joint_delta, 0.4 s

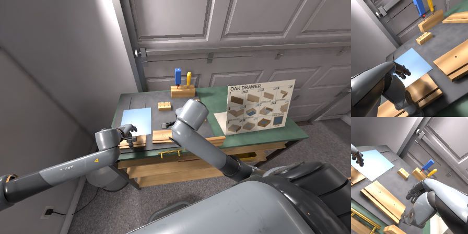R joints 6 25 -32 143 -5 -110 47, 431 -163 191, 0 -4 -100, 98 -19 1, 36, tips 17 20 123, 26 73 125, 6 73 124, -15 73 121. L joints 49 60 -81 119 19 -54 82, 529 86 62, 2 -7 -100, -98 22 -3, 91, tips 17 7 124, 28 -100 125, 6 -101 124, -17 -100 121. Torso joints 722. Base. Camera 124 -26 634, 62 -22 -75, -33 -94 0

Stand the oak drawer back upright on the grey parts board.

R500500500500500500500501t500500500i500499500r500500500 L496497498497493504499499t500500500i501500500m500500500r500500500 B500500500
